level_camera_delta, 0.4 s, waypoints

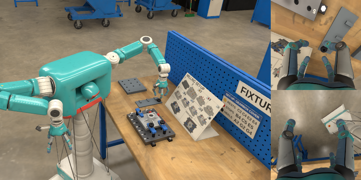R -332 913 922, -1 100 1, 49 0 87, 126, tips 0 -73 123, 72 0 123, 0 72 123, -72 0 123. L 245 964 1508, 0 100 0, -100 0 -5, 55, tips 0 34 123, 34 0 123, 0 -34 123, -34 0 123. Base. Camera 1079, 3 53 85, 100 -6 0

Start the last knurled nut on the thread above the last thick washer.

R500500500500500500500t500500500i500500500m500500500r500500500 L502559567500486500501t500500500i500500500m500500500r499500500
